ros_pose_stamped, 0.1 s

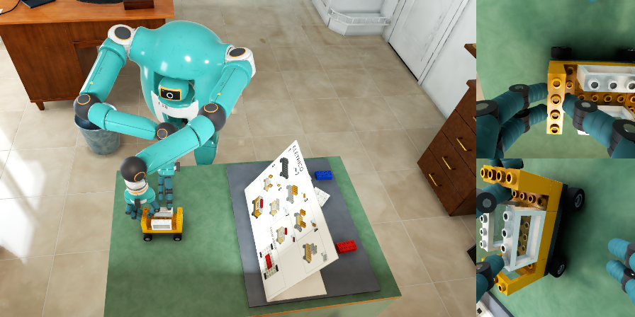R 538 109 925, 61 18 -77, -65 -45 -62, 100, tips 0 -59 145, 12 58 147, -12 58 147. L 622 66 947, -1 1 -100, -25 97 1, 9, tips 0 13 145, 12 -13 145, -12 -13 145. Base. Camera 1182 430 1964, -65 -9 -75, -22 97 8
right_pose: {position: {x: 0.5377, y: 0.1087, z: 0.9249}, orientation: {x: -0.817, y: 0.467, z: -0.236, w: 0.244}}
right_gripper: {position: 0.0996}
right_thumb: {thumb_x: 0.0000, thumb_y: -0.0591, thumb_z: 0.1454}
right_index: {index_x: 0.0115, index_y: 0.0576, index_z: 0.1467}
right_middle: {middle_x: -0.0115, middle_y: 0.0576, middle_z: 0.1467}
left_pose: {position: {x: 0.6218, y: 0.0664, z: 0.9467}, orientation: {x: 0.128, y: -0.992, z: -0.004, w: 0.004}}
left_gripper: {position: 0.0091}
left_thumb: {thumb_x: 0.0000, thumb_y: 0.0134, thumb_z: 0.1450}
left_index: {index_x: 0.0115, index_y: -0.0130, index_z: 0.1455}
left_middle: {middle_x: -0.0115, middle_y: -0.0127, middle_z: 0.1454}
base: {forward: 0.0000, left: 0.0000, turn_left: 0.000}

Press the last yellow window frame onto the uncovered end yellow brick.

right_pose: {position: {x: 0.5385, y: 0.1086, z: 0.9245}, orientation: {x: -0.817, y: 0.467, z: -0.235, w: 0.243}}
right_gripper: {position: 0.0985}
right_thumb: {thumb_x: 0.0000, thumb_y: -0.0571, thumb_z: 0.1458}
right_index: {index_x: 0.0115, index_y: 0.0579, index_z: 0.1466}
right_middle: {middle_x: -0.0115, middle_y: 0.0579, middle_z: 0.1466}
left_pose: {position: {x: 0.6218, y: 0.0666, z: 0.9442}, orientation: {x: 0.128, y: -0.992, z: -0.004, w: 0.004}}
left_gripper: {position: 0.0000}
left_thumb: {thumb_x: 0.0000, thumb_y: -0.0136, thumb_z: 0.1300}
left_index: {index_x: 0.0115, index_y: 0.0073, index_z: 0.1363}
left_middle: {middle_x: -0.0115, middle_y: 0.0075, middle_z: 0.1362}
